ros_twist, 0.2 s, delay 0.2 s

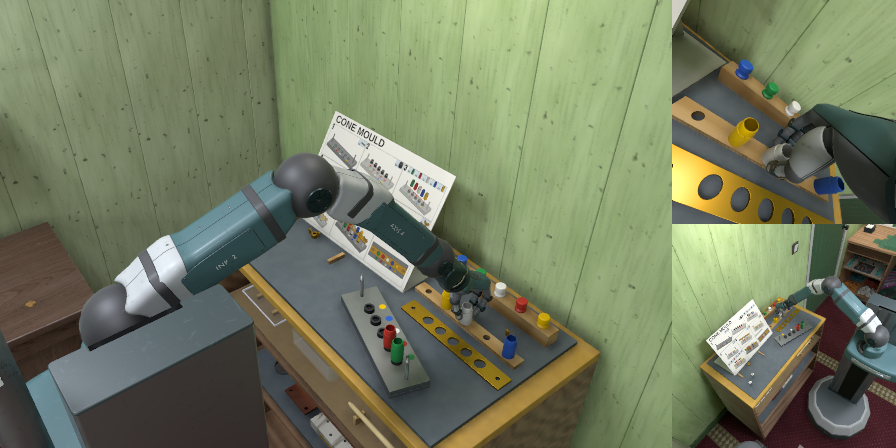R -36 -675 913, 0 0 -100, -16 -99 0, 21, tips 15 26 124, 25 62 126, 7 63 125. Base. Camera -685 149 1918, 64 -47 -60, -60 -80 -1

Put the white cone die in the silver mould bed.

twist: {linear: {x: 0.076, y: 0.178, z: 0.057}, angular: {x: -0.01, y: 0.00, z: 0.07}}
gripper: {position: 0.003}
thumb: {thumb_x: 0.000, thumb_y: 0.012, thumb_z: -0.004}
index: {index_x: -0.001, index_y: -0.012, index_z: -0.002}
middle: {middle_x: -0.003, middle_y: -0.005, middle_z: -0.003}
cmd_vel: {linear: {x: 0.000, y: 0.000}, angular: {z: 0.00}}
